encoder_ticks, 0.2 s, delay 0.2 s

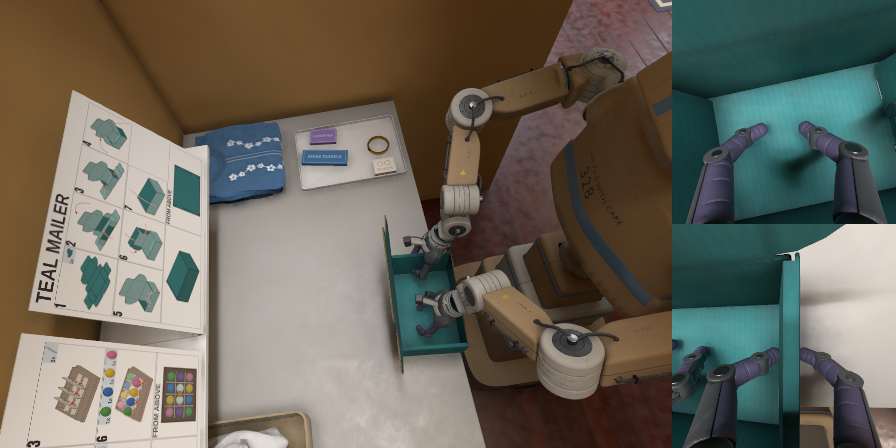R joints 88 1 -110 81 -59 -21 -93, 465 -45 820, 37 11 -92, -13 -98 -17, 18, tips 0 -11 141, 0 24 145. L joints 94 7 -121 88 -49 -19 -116, 480 92 819, 40 -11 -91, -26 -96 0, 36, tips 0 25 146, 0 -27 147. Torso joints 491. Base. Camera 648 360 1942, 1 -46 -89, -99 14 -9
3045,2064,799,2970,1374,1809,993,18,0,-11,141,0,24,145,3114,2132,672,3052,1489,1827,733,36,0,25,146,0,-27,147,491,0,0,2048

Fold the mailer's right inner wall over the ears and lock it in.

3054,2065,807,2971,1374,1814,993,9,0,-16,144,0,12,142,3097,2125,662,3041,1497,1829,723,39,0,30,147,0,-25,148,491,0,0,2048
